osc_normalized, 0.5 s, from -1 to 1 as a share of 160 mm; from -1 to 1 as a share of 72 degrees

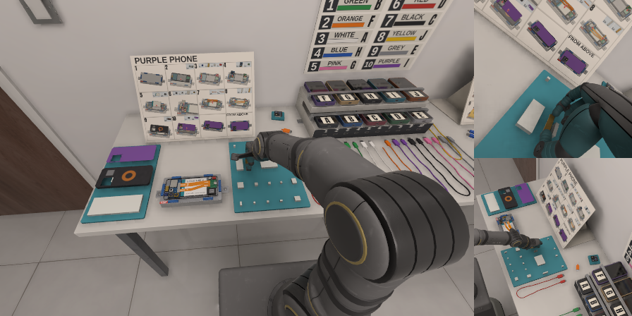R 467 80 27, -1 17 -98, 100 -6 -2, 14, tips 14 20 91, 14 57 92, 5 37 58. Base. Head -5 48. Camera 18 152 555, 67 -6 -74, -9 -100 0

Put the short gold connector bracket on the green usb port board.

[-0.329, 0.567, 0.049, -0.001, 0.000, -0.006, 0.74, 0.000, 0.000, 0.000, 0.000, 0.000, 0.000, 0.000, 0.000, 0.000, 0.000, 0.000, 0.000, 0.000, 0.000]
